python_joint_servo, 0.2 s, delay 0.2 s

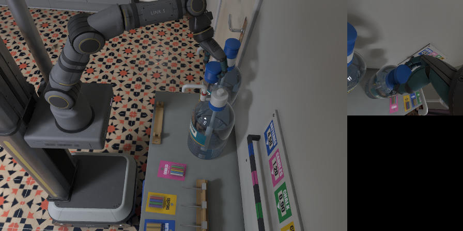R joints 3 22 26 70 -44 75 69, 564 50 383, 1 0 -100, 72 -69 0, 47, tips 13 10 105, 20 70 106, 5 69 105. Torso joints 524. Base. Camera 407 -597 1010, 3 58 -81, 100 1 5
arm.servo_j([0.060, 0.380, 0.454, 1.221, -0.761, 1.308, 1.209])
arm.gripper.move(0.047)
arm.move_thumb(0.013, 0.010, 0.105)
arm.move_index(0.020, 0.070, 0.106)
arm.move_middle(0.005, 0.069, 0.105)
torso.move(0.524)
base.move(0.000, 0.000, 0.000)

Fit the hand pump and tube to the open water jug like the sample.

arm.servo_j([0.158, 0.453, 0.423, 1.017, -0.711, 1.331, 0.978])
arm.gripper.move(0.032)
arm.move_thumb(0.014, 0.033, 0.101)
arm.move_index(0.019, 0.059, 0.105)
arm.move_middle(0.005, 0.057, 0.102)
